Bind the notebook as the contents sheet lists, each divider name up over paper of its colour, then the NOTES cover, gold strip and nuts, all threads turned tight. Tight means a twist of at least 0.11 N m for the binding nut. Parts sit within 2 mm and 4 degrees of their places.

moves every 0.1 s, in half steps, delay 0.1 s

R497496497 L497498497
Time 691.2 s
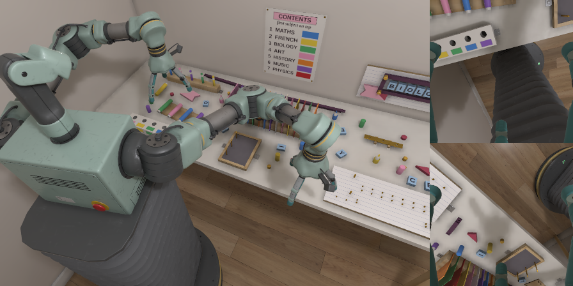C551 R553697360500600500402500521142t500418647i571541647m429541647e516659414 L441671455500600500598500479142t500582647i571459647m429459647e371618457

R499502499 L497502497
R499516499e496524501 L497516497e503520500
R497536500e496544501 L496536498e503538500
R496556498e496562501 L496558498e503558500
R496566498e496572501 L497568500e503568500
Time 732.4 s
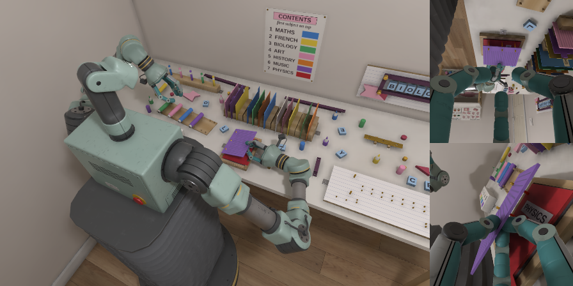C551 R515738433424510565511599497001t500490647i506505646m494505645e539722328 L445687462554582480493528596029t500523647i519489647m480489647e357679484

hold
R496502498
hold
hold
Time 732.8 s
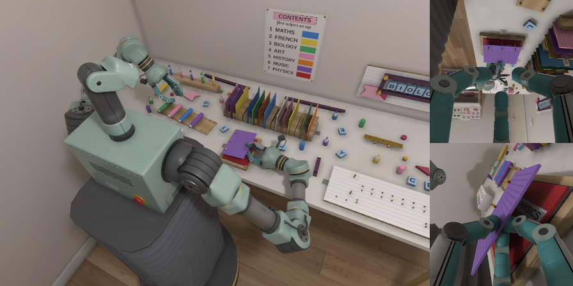C551 R515740433425512565512599496001t500490647i506505646m494505645e539722328 L445687462554582480493528596029t500523647i519489647m480489647e357679484

Rt500505498i495496498m504497498
Rt500499500i499500500m501500500
Rt500498500i501501500m499501500
Rt500497499i502501499m498501499
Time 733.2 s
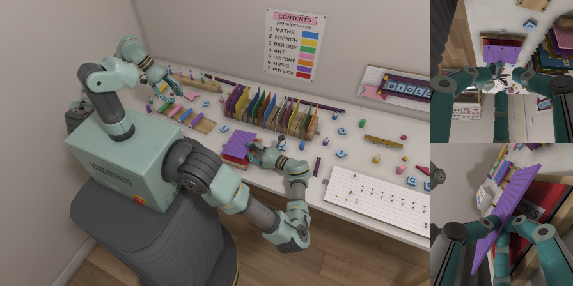C551 R515740433425512565512599496003t500489647i506505646m493506646e539722328 L445687462554582480493528596029t500523647i519489647m480489647e357679484

Rt500497499i503502499m497502499
Rt500496500i505502500m496501500
Rt500497500m496501501
Rt500499500i504501501m496501501
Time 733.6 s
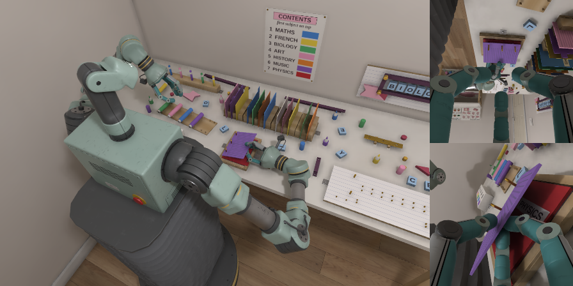C551 R514740433425512565512599496011t500485647i510508646m490507645e539722328 L445687462554582480493528596029t500523647i519489647m480489647e357679484

R507494496499500499500
R522488488496500493500m498500501
R534472481492500483500i501500500
R542450477488500473500
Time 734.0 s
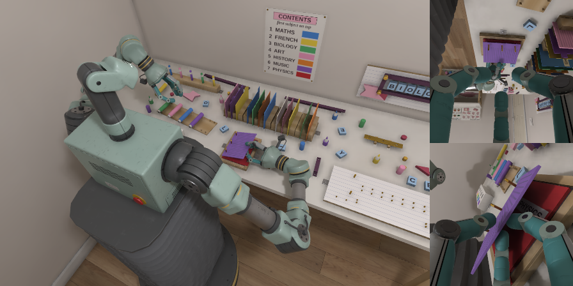C551 R516740432425514565514599495015t500484647i513508646m487508646e541719327 L445687462554582480493528596029t500523647i519489647m480489647e357679484

R537430484484500466500
R524416502481500460500
R503416527479500457500
R484426553477500456500
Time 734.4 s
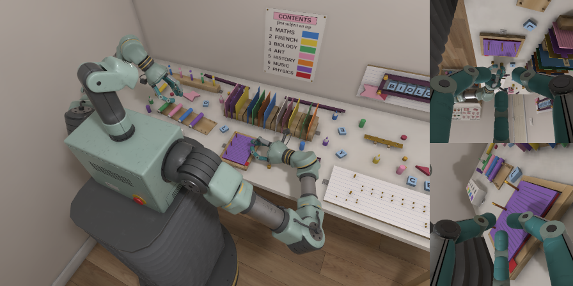C551 R522730430429532562531594487015t500484647i513508646m486508647e551706325 L445687462554582480493528596029t500523647i519489647m480489647e357679484

R470438573477502456500
R464446587479502454500
R461448592479502454500
R459448594479502454500
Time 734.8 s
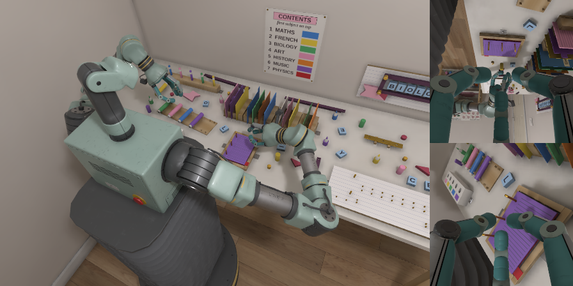C551 R518722441439555557552582476015t500484646i513508646m486508647e559699341 L445687462554582480493528596029t500523647i519489647m480489647e357679484

R459448594477504453500
R461450595477504453500
R460454598477504453500
R463460604477502453500
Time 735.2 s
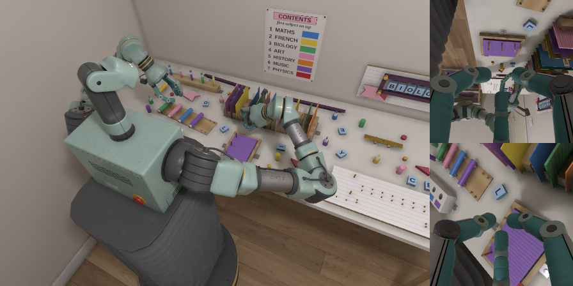C551 R512716455455575549569564466015t500484646i513508646m486508647e560693367 L445687462554582480493528596029t500523647i519489647m480489647e357679484

R469470609479502451500
R473480614479502451500
R477488618479502451500e430418671
R478494620477502453500
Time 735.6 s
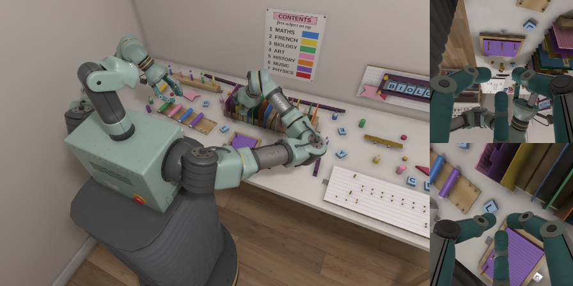C551 R508713472475589539582541459015t500484646i513508646m486508647e554681394 L445687462554582480493528596029t500523647i519489647m480489647e357679484

R478498620477502453500
R478500620479502454500
R481510608481500457500
R488528589485500464500e394452597
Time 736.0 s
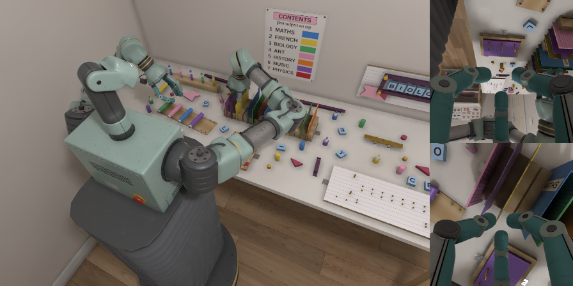C551 R506713491498596527588515455015t500484646i513508646m486508647e539668416 L444687462554582480493528596029t500523647i519489647m480489647e357679484

R494546563491500476500e417482567
R500558538
R504558518
R504552507
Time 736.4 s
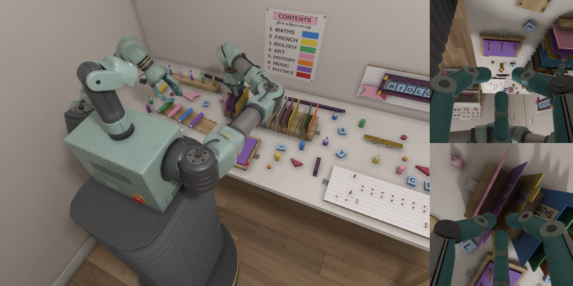C551 R505720501510597521589500454015t500484646i513508646m486508647e529667424 L444687462554582480493529596029t500523647i519489647m480489647e357679484

R503538503
R501524499
hold
R500502497
